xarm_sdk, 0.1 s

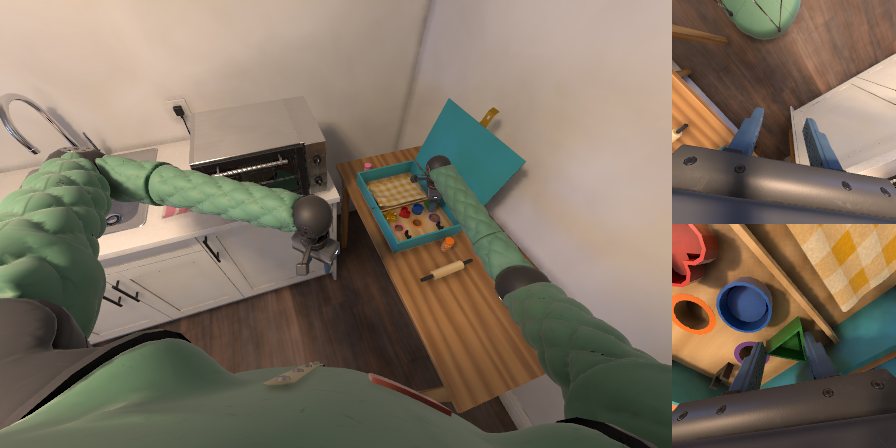R 918 -263 52, -1 -17 -99, 100 -2 0, 46. L 442 122 263, 0 0 -100, 30 96 0, 50. Base. Camera 138 15 872, 59 11 -80, 18 -98 0
right.set_servo_cartesian([918.0, -262.9, 52.3, -179.7, 9.8, 88.9])
right.set_gripper_position(359)
left.set_servo_cartesian([441.9, 121.7, 262.6, -179.8, 0.1, 162.7])
left.set_gripper_position(386)
base.move(0.0, 0.0, 0.0)

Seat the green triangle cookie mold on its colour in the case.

right.set_servo_cartesian([918.3, -263.2, 51.8, -180.0, 9.8, 88.9])
right.set_gripper_position(475)
left.set_servo_cartesian([441.7, 121.8, 262.7, -179.9, 0.0, 162.7])
